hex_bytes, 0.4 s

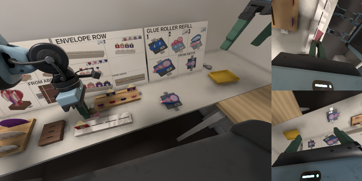R 327 122 287, 0 100 0, -97 0 -23, 110. L -186 322 147, 13 94 -31, 36 -33 -87, 7. Base. Camera 1224, 0 77 63, 100 0 0

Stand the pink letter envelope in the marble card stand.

8008008008008008000007D08319BA8007EC81DF55800800800
